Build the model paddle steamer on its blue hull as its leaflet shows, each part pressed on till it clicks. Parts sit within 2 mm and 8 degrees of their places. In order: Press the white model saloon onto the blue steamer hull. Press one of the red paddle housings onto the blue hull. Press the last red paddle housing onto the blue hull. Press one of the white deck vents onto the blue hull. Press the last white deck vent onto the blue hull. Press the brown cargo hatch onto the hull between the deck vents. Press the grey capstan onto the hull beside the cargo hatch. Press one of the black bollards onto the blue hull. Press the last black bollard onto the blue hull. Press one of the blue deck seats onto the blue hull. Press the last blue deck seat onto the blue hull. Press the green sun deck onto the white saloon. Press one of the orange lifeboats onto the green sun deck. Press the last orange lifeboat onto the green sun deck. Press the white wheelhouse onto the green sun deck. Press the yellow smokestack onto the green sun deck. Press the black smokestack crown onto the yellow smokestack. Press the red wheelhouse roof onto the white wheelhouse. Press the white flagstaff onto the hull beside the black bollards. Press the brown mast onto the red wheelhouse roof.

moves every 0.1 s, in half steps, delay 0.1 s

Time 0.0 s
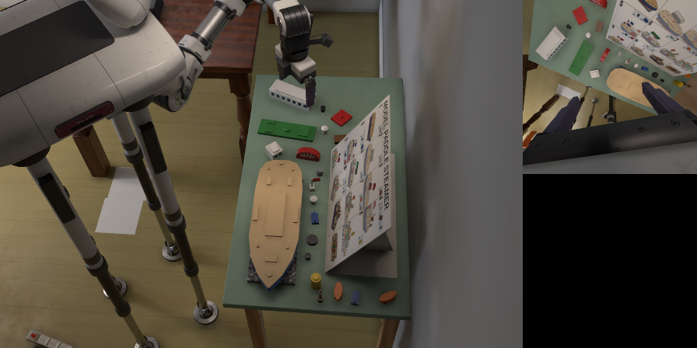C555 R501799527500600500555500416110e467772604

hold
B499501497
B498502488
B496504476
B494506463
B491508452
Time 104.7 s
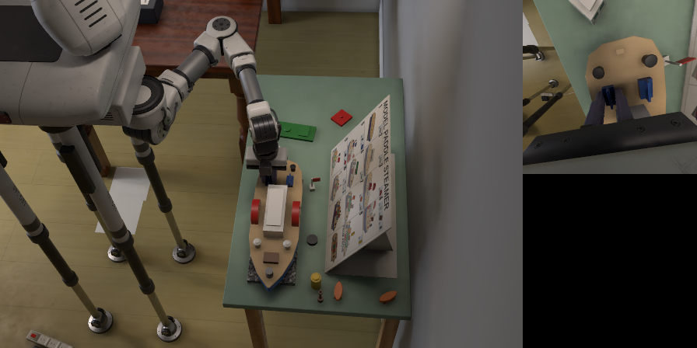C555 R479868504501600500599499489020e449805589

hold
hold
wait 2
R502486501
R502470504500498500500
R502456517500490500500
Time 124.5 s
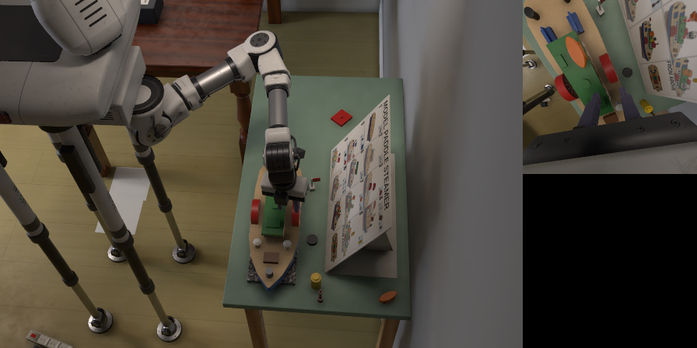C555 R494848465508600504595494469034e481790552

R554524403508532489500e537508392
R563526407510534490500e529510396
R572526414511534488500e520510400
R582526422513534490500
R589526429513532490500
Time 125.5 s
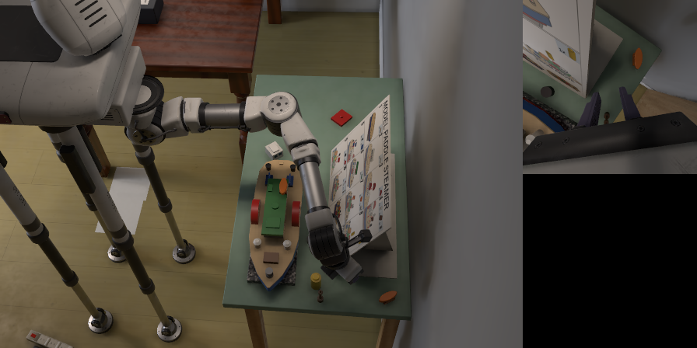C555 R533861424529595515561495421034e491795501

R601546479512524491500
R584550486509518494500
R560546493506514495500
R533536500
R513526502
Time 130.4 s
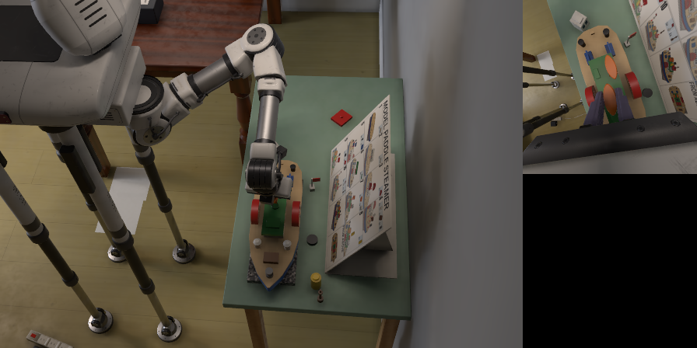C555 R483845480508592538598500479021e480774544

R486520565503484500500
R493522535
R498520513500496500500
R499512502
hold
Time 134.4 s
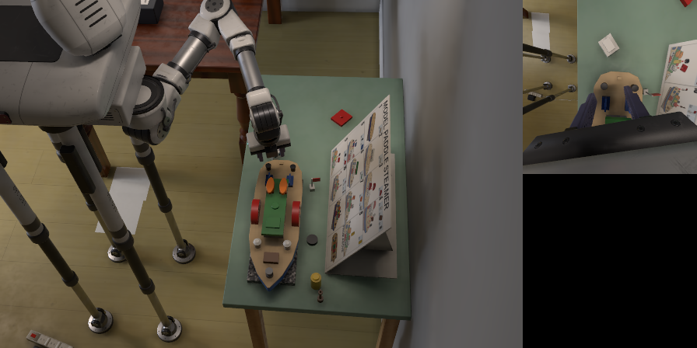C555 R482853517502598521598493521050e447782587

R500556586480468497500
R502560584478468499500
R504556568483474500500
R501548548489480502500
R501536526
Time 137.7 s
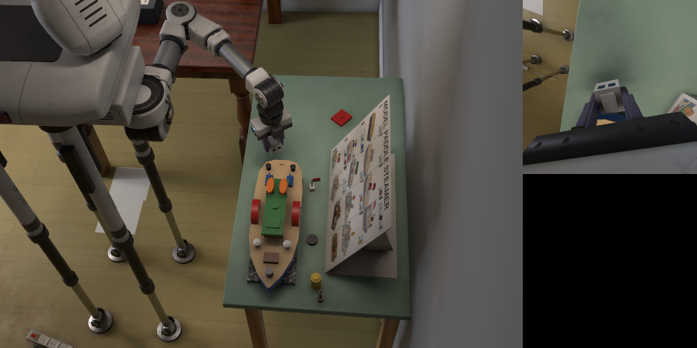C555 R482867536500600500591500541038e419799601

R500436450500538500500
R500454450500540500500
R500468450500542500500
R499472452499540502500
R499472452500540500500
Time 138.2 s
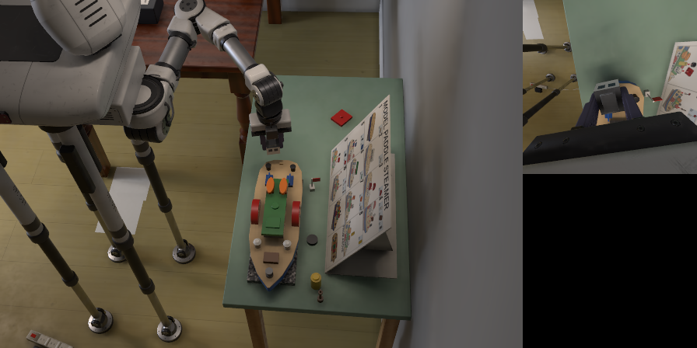C555 R482854524501600500600499506038e428791597

R500472450500540500500
R500474450500540500500
R502474451500540500500
R501474453500540500500
R499476452500540500500
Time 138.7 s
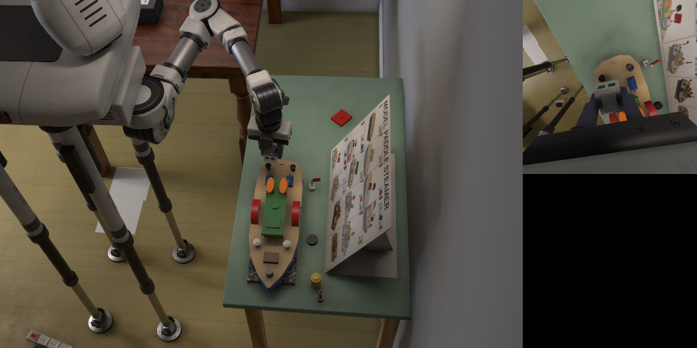C555 R482847511501600501596500471038e440788592

R500482450500540500500
R500488450500540500500
R500496450499538502500
R499500452499538502500
R499500452500540500500
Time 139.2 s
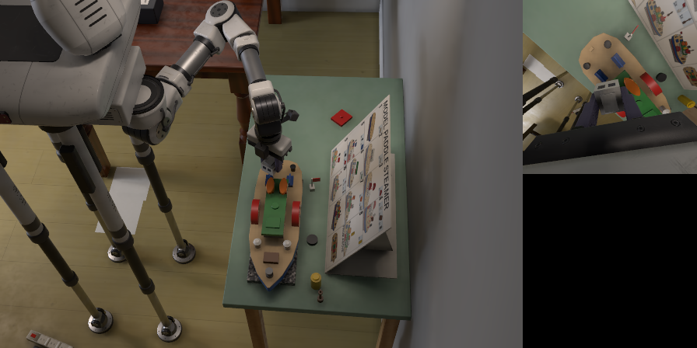C555 R482843498500600500579500439038e453787584

R499500452500540500500
R500500450500540500500
R500500450498540499500
R500500450498540499500
R499500452500540500500
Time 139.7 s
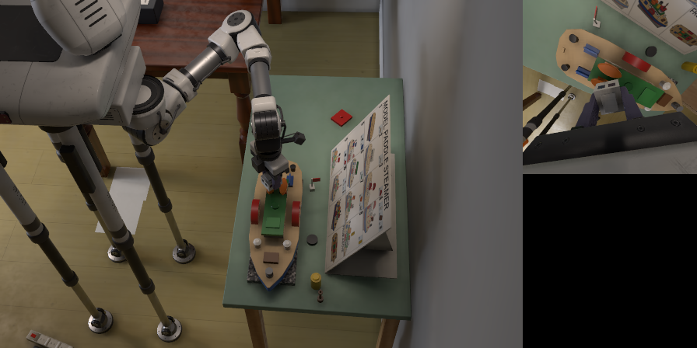C555 R482843485500600500552500415038e465788575

R499502452500540500500
R501504453500540500500
R502510451500540500500
R500514450500540500500
R500516450500538500500
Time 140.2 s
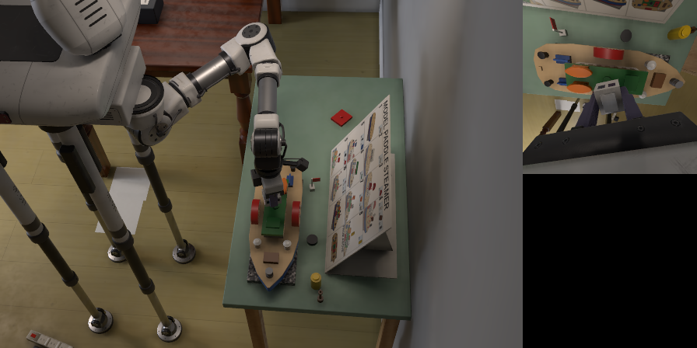C555 R482845473500600501519501402038e475790563

R499518454498538499500
R500520460498532499500
R500522470500526500500
R500522483500514500500
R499518494
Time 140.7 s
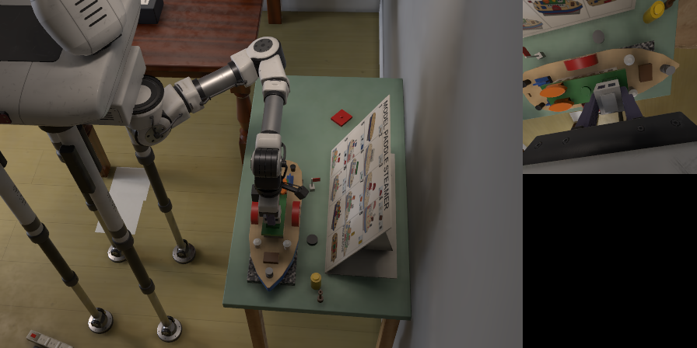C555 R482850463500600501490501401038e482793553

R500512500
hold
hold
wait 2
R502504501
R502510501503500500500
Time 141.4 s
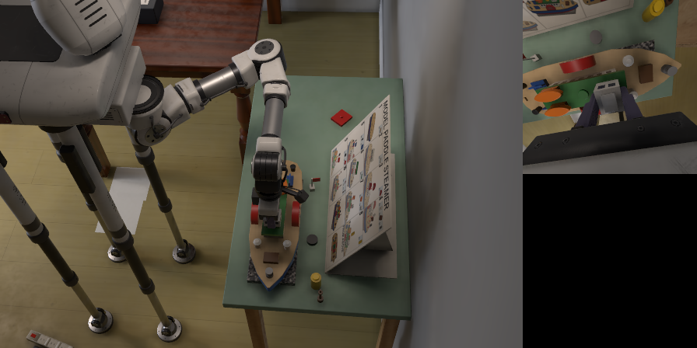C555 R482852462500600500490500401038e482795552

R502514501
R500514500
R500512500
R500508500
R500508500
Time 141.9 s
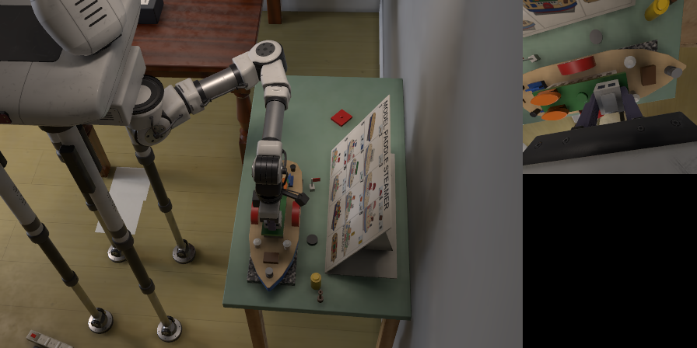C555 R482855462501600501489501401038e483796552

R500506500
R500506500
hold
hold
R502502501500500500515
R502500501500500500510
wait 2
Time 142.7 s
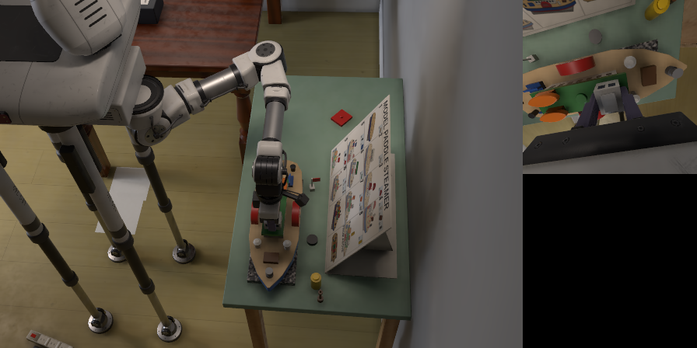C555 R482856462500600501489501401038e482796552

hold
hold
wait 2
R498472499
R504444495500502500500
R530436480500508500500
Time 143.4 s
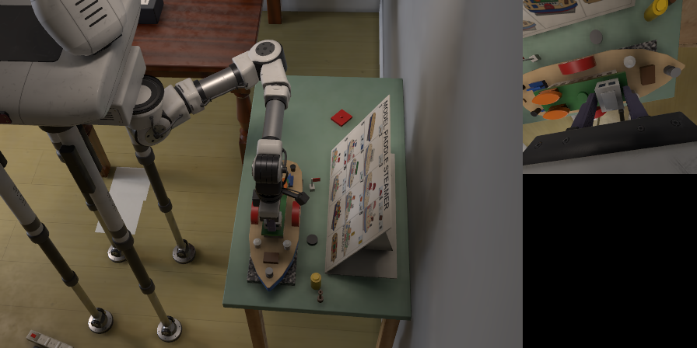C555 R483852462501600501489501401048e482795552

R559454462500516500493
R575494447500520500500
R574534438500522500500
R568558431500522500500
R561562423498522499500
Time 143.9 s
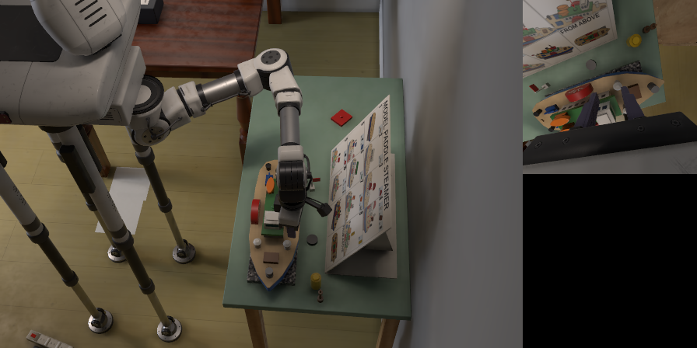C555 R498849451500600501474501403041e487793541

R550564417498522499500
R543562417498522499500
R529558429498518499500
R517548448498512499500
R509536472
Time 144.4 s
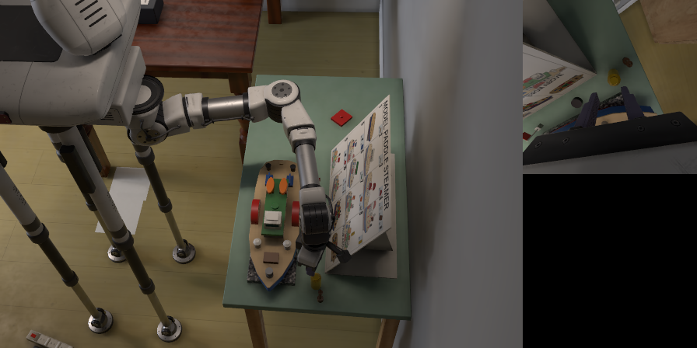C555 R509864432499600501458501409041e492802521

R503524490
R500514500
hold
hold
hold
hold
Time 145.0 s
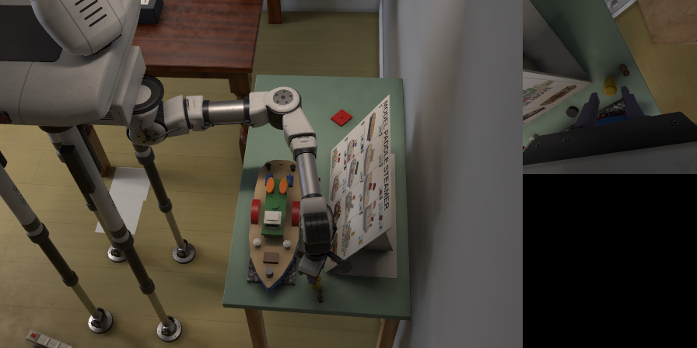C555 R510868429500600500456500410041e492805517

R500508500500502500500
R500520500
R500534500
R500542500
R500542500
R500536500
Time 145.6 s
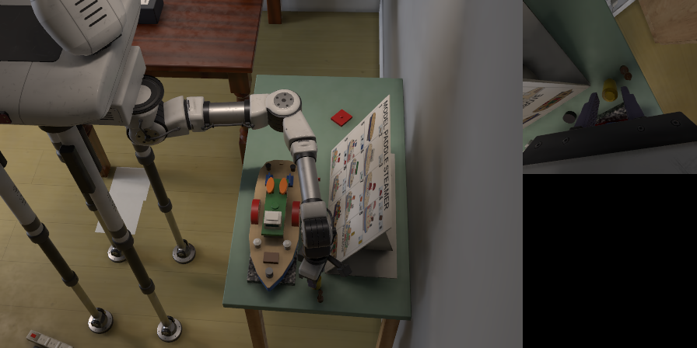C555 R510874429500600501456501410041e492808517

R500526500
R500516500
hold
hold
R500500500500500500477
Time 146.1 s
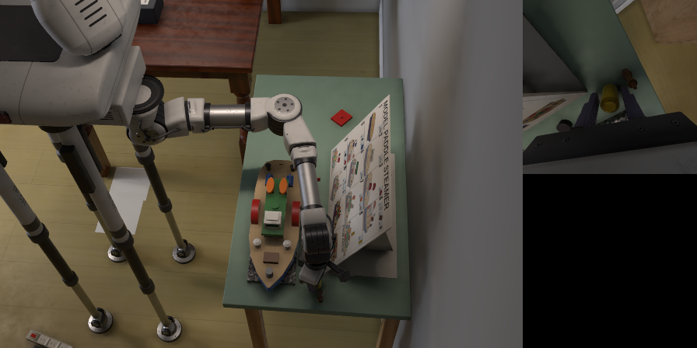C555 R510880429500600501456501410041e492810516

hold
hold
hold
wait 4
R498482503500498500500
R494464511500496500500e499490514
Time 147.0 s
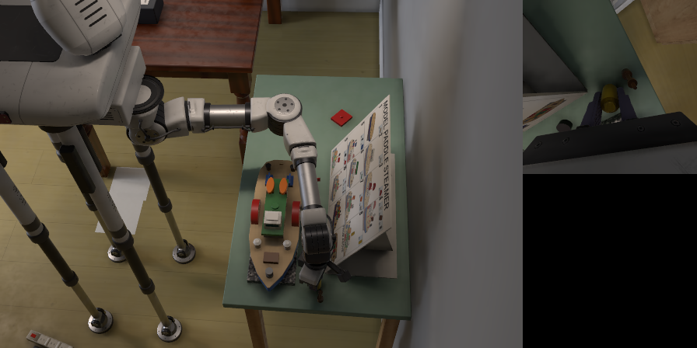C555 R510880429500600501456501410027e492811516

R488444526500492500500
R477432543500488500500
R472422554500482500500
R467416557500480500500
R466414562502480501500
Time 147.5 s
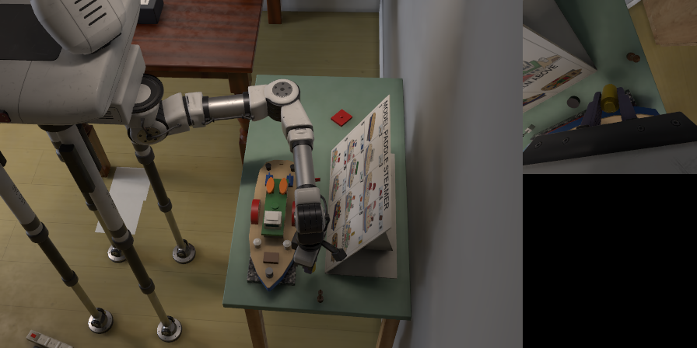C555 R505866437501600500464500407027e491804526

R464416563502480501500
R464418563502480501500
R462422564502480501500
R457438573502476501500
R454460583502474501500
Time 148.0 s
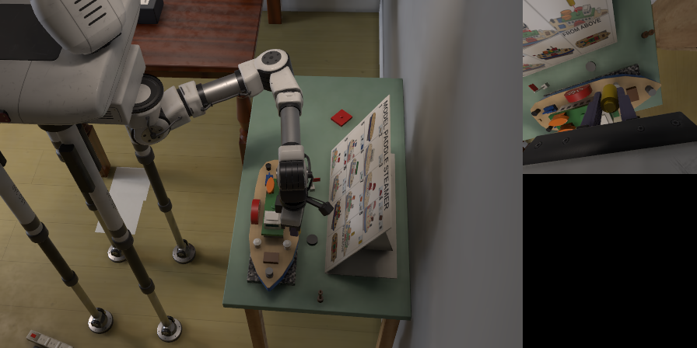C555 R496844453501600500481500402027e486792542

R452492589499472502500
R452520587499472502500
R463540565500478503500
R478546539502488501500
R492540517502494501500
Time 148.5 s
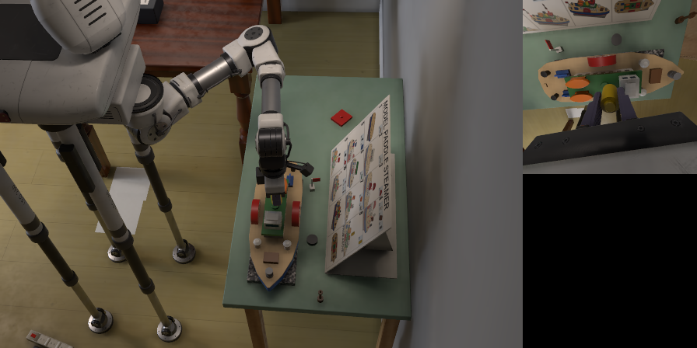C555 R485844474501600500504500400027e475791563

R496526505
R500512500
R500504500
hold
hold
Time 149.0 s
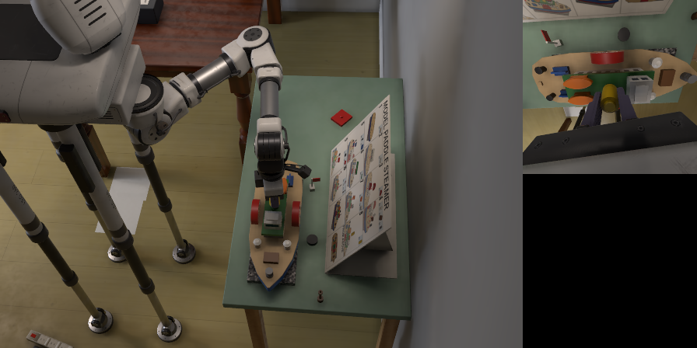C555 R484850476500600500507500400027e475794565

hold
R500506500
R502512501
R502514501
R500512500
R500512500
